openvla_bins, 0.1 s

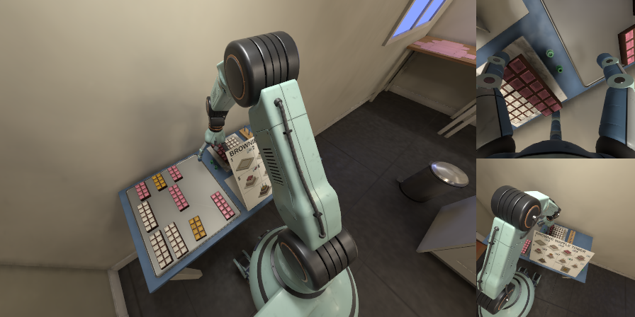R -118 -27 781, -15 68 72, -91 -37 16, 142, tips 0 -83 146, 67 39 148, -71 42 146. Base. Camera 700, 0 -60 -80

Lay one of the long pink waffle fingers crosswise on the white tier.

144 116 138 128 128 128 255 128 128 128 128 128 128 128 128 128 128 128 128
